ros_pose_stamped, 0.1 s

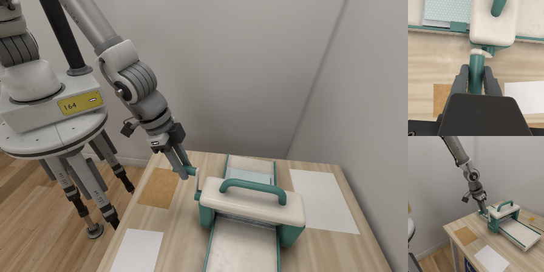R 493 239 160, 28 21 -94, 64 -77 2, 22. Camera 782 88 550, -61 45 -65, 60 80 -1
pose: {position: {x: 0.4929, y: 0.2391, z: 0.1602}, orientation: {x: -0.926, y: -0.334, z: -0.168, w: 0.052}}
gripper: {position: 0.0220}

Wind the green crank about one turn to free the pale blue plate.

pose: {position: {x: 0.4724, y: 0.2632, z: 0.1311}, orientation: {x: -0.926, y: -0.334, z: -0.163, w: 0.058}}
gripper: {position: 0.0189}
